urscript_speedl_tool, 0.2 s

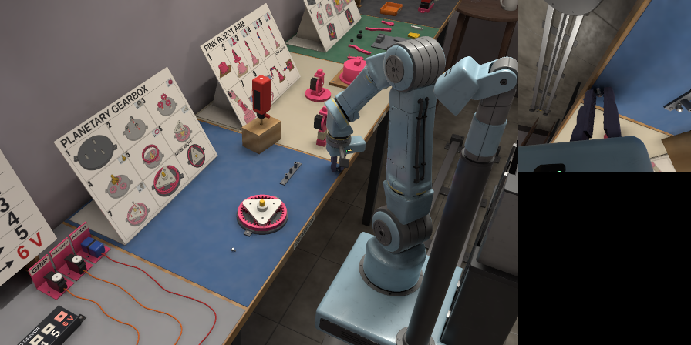R 213 887 1134, 0 100 1, -96 0 -27, 13. Base. Camera 900, -1 62 78, 100 1 0

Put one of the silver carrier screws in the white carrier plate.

speedl(in_tool([0.000, 0.000, 0.000, 0.00, 0.00, 0.00]), a=5)
rq_move(252)
set_base([0.000, 0.000, 0.00])
